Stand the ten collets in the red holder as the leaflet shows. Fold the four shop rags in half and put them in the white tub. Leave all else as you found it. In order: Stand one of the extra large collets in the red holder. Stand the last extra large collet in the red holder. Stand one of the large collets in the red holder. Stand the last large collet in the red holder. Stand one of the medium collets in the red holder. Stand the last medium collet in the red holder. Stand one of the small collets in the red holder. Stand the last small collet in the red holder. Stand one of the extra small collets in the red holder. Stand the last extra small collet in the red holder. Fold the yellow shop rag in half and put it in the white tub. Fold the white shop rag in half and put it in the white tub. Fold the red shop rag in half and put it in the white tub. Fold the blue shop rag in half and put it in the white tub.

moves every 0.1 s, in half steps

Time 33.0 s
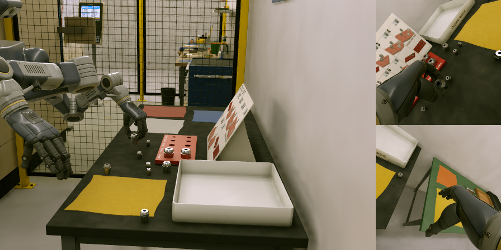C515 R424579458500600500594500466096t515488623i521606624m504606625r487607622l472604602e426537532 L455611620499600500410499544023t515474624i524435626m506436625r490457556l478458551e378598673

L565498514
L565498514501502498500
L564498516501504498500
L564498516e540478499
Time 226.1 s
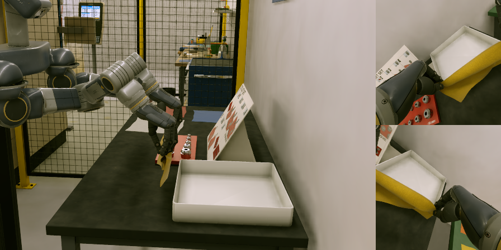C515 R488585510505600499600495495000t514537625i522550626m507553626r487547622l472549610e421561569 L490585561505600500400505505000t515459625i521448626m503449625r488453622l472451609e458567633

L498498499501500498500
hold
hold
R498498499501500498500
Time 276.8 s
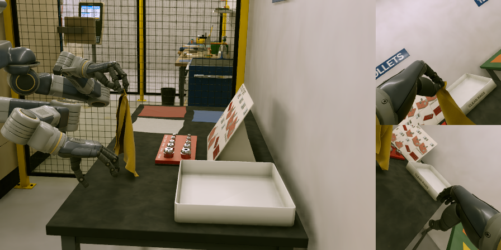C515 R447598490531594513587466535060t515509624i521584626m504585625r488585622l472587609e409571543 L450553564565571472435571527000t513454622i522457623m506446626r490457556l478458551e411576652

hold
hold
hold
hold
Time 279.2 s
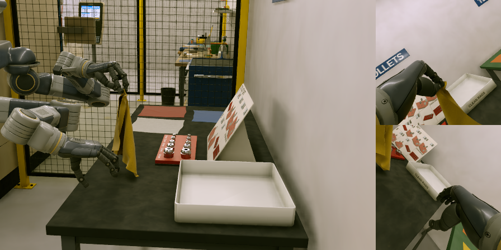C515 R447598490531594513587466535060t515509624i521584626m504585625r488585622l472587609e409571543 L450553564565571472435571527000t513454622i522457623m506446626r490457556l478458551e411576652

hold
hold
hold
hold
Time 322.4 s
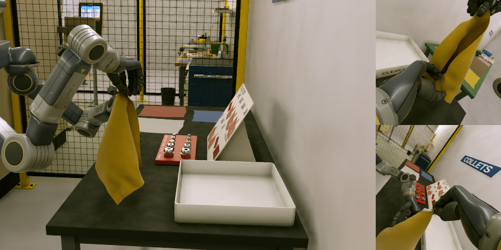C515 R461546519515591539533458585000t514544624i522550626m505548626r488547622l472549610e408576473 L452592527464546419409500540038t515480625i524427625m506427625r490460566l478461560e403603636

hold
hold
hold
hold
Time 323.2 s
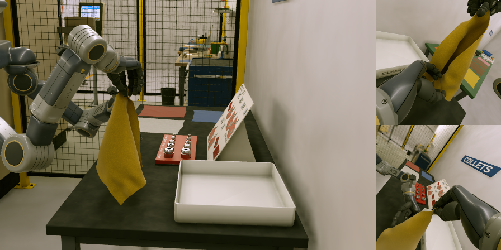C515 R461546519515591539533458585000t514544624i522550626m505548626r488547622l472549610e408576473 L452592527464546419409500540038t515480625i524427625m506427625r490460566l478461560e403603636

hold
hold
hold
hold
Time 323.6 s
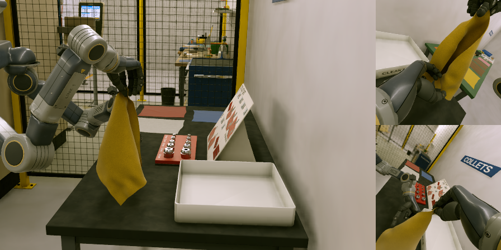C515 R461546519515591539533458585000t514544624i522550626m505548626r488547622l472549610e408576473 L452592527464546419409500540038t515480625i524427625m506427625r490460566l478461560e403603636

hold
hold
hold
hold
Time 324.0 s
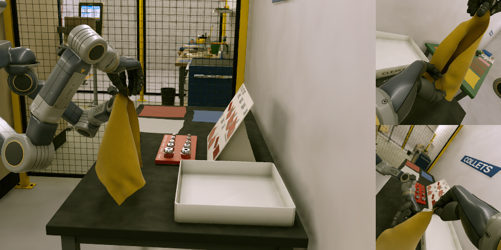C515 R461546519515591539533458585000t514544624i522550626m505548626r488547622l472549610e408576473 L452592527464546419409500540038t515480625i524427625m506427625r490460566l478461560e403603636

hold
hold
hold
hold
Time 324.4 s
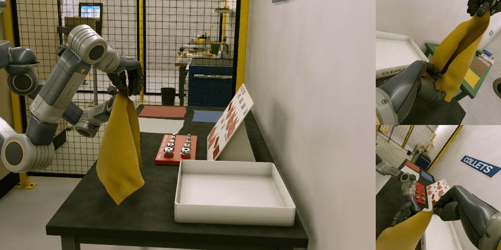C515 R461546519515591539533458585000t514544624i522550626m505548626r488547622l472549610e408576473 L452592527464546419409500540038t515480625i524427625m506427625r490460566l478461560e403603636

hold
hold
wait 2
L499498504t500495500i500504500m500505500
L498496506
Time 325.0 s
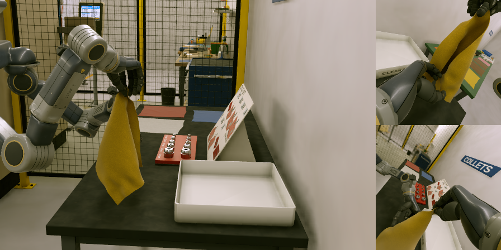C515 R461546519515591539533458585000t514544624i522550626m505548626r488547622l472549610e408576473 L452592527464546419409500540036t515479625i524428625m506428625r490460566l478461560e403603636

L500496508t501492499i499502500m500503499
L501494511t502479494i499509498m500509497r500500497l501500498
L503494513t503471490i498514497m499513495
L503494513t501481494i499510498m500509497r500500497l501500497
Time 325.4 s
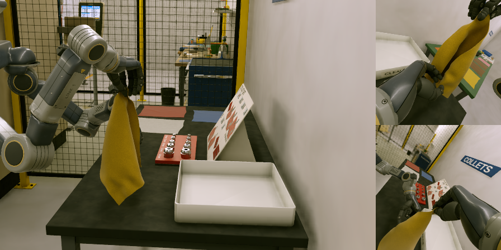C515 R461546519515591539533458585000t514544624i522550626m505548626r488547622l472549610e408576473 L453591529464546419409500540014t516464622i523435624m506435624r490460565l479461559e403603637

L503496513t500497500i500503500m500503500r500500497l501500497
L501496513t499505503m500498502r500500497
L501494513500498500500t499508503i500500501m500498502r500500497l500500498
L501494513500496500500t499507503r500500497l500500498
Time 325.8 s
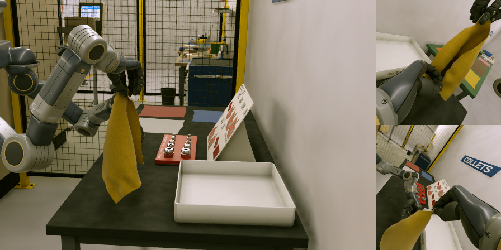C515 R461546519515591539533458585000t514544624i522550626m505548626r488547622l472549610e408576473 L454591532465546419408500540002t516457621i523440624m506440623r490460561l479461555e403603638

L501494513498486499500t499515504i501494502m500494502r500500502l500500502
L498496514498476499500t499515503i501492501m500492502
L497496512498476499500e484510512
Lr500500502l500500502
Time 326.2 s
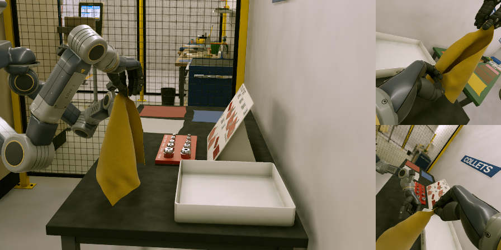C515 R461546519515591539533458585000t514544624i522550626m505548626r488547622l472549610e408576473 L454590534477545414404500526025t515473624i524433626m506433625r490460563l479461557e399605641

Lr500500502
Ll500500502
Lr500500502l500500502
L498498501
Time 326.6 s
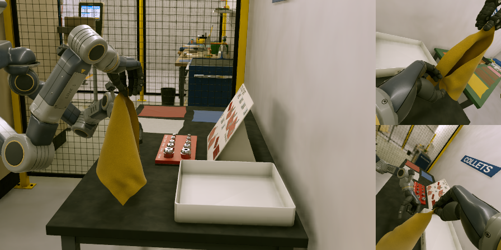C515 R461546519515591539533458585000t514544624i522550626m505548626r488547622l472549610e408576473 L455590534478545414403500525028t515475624i524432626m506432625r490460565l479461559e399605641

hold
hold
hold
hold
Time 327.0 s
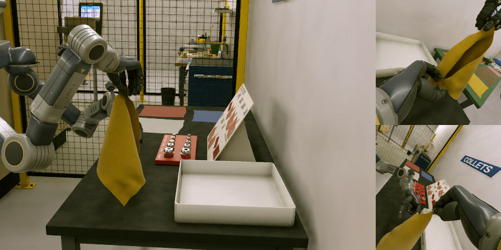C515 R461546519515591539533458585000t514544624i522550626m505548626r488547622l472549610e408576473 L455590534477545414403501526028t515475624i524432626m506432625r491460566l479461560e399605641

hold
hold
hold
hold
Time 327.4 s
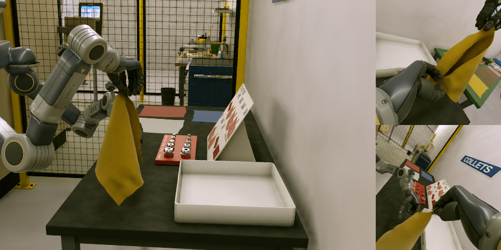C515 R461546519515591539533458585000t514544624i522550626m505548626r488547622l472549610e408576473 L455590534477545414403501526028t515475624i524432626m506432625r491460566l479461560e399605641

hold
hold
hold
hold
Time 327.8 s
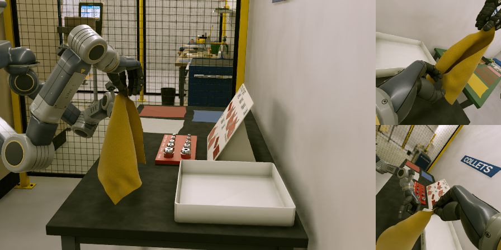C515 R461546519515591539533458585000t514544624i522550626m505548626r488547622l472549610e408576473 L455590534477545414403500526028t515475624i524432626m506432625r491460566l479461560e399605641

hold
hold
hold
hold
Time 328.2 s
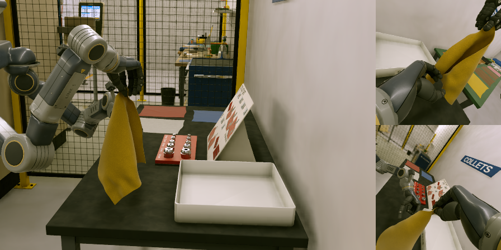C515 R461546519515591539533458585000t514544624i522550626m505548626r488547622l472549610e408576473 L455590534477545414403500526028t515475624i524432626m506432625r491460566l479461560e399605641

hold
hold
hold
hold
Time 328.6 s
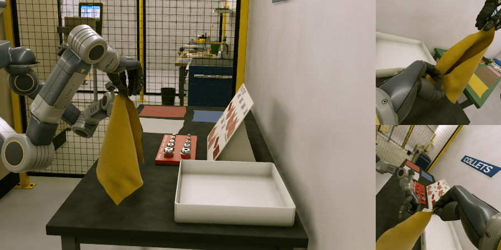C515 R461546519515591539533458585000t514544624i522550626m505548626r488547622l472549610e408576473 L455590534477545414403500526028t515475624i524432626m506432625r491460566l479461560e399605641

hold
hold
hold
hold
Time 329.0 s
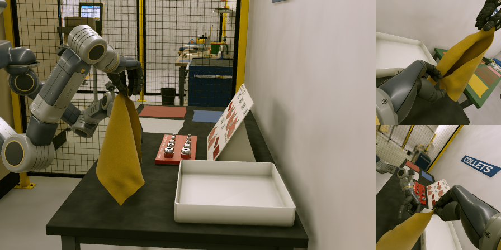C515 R461546519515591539533458585000t514544624i522550626m505548626r488547622l472549610e408576473 L455590534477545414403500526028t515475624i524432626m506432625r491460566l479461560e399605641

hold
hold
hold
hold
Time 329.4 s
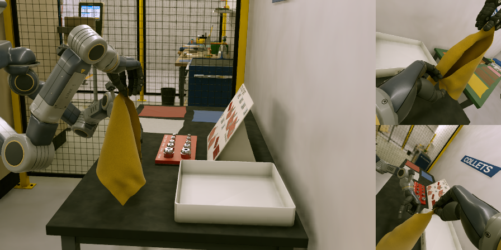C515 R461546519515591539533458585000t514544624i522550626m505548626r488547622l472549610e408576473 L455590534477545414403500526028t515475624i524432626m506432625r491460566l479461560e399605641

hold
hold
hold
hold
hold
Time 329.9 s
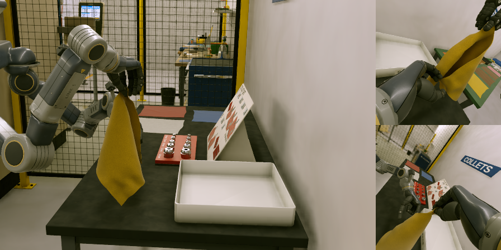C515 R461546519515591539533458585000t514544624i522550626m505548626r488547622l472549610e408576473 L455590534477545414403500526028t515475624i524432626m506432625r491460566l479461560e399605641

hold
hold
hold
hold
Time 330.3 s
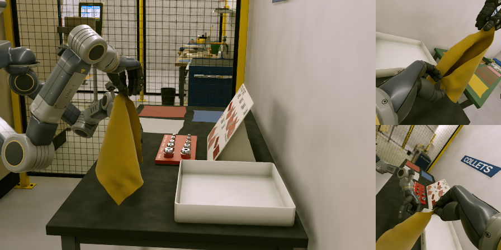C515 R461546519515591539533458585000t514544624i522550626m505548626r488547622l472549610e408576473 L455590534477545414403500526028t515475624i524432626m506432625r491460566l479461560e399605641

hold
hold
hold
hold
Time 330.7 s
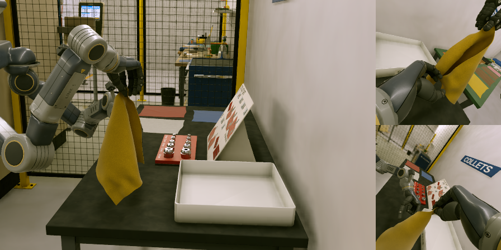C515 R461546519515591539533458585000t514544624i522550626m505548626r488547622l472549610e408576473 L455590534477545414403500526028t515475624i524432626m506432625r491460566l479461560e399605641

hold
hold
hold
hold
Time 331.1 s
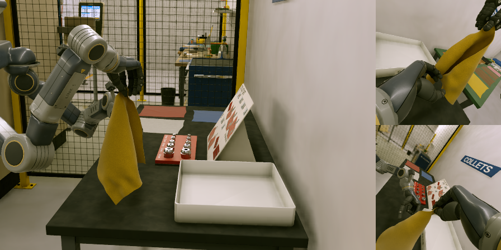C515 R461546519515591539533458585000t514544624i522550626m505548626r488547622l472549610e408576473 L455590534477545414403500526028t515475624i524432626m506432625r491460566l479461560e399605641

hold
hold
hold
hold
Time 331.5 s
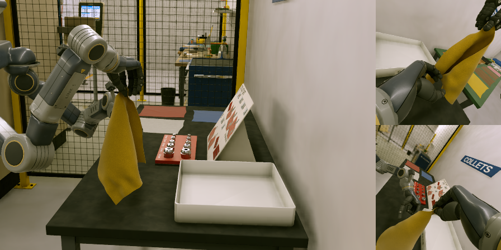C515 R461546519515591539533458585000t514544624i522550626m505548626r488547622l472549610e408576473 L455590534477545414403500526028t515475624i524432626m506432625r491460566l479461560e399605641

hold
hold
hold
hold
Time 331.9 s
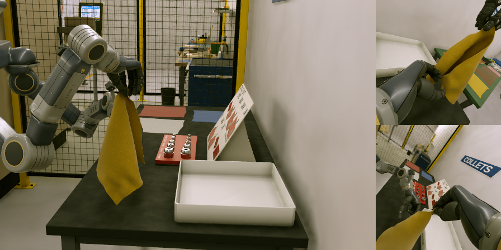C515 R461546519515591539533458585000t514544624i522550626m505548626r488547622l472549610e408576473 L455590534477545414403500526028t515475624i524432626m506432625r491460566l479461560e399605641

L497498503500494500500
L496498505498490499500
L494500507498484499500
L493500509498480499500
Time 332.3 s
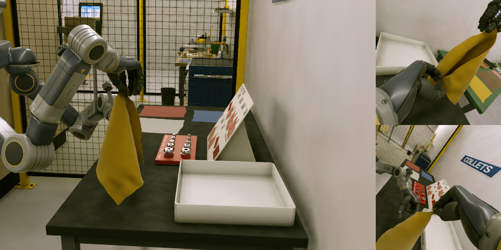C515 R461546519515591539533458585000t514544624i522550626m505548626r488547622l472549610e408576473 L454590535486545412401501516028t515475624i524432626m506432625r491460566l479461560e397608641

L495498509498478499500
L495498509498478499500
L493498509498478499500
L493498509498476499500
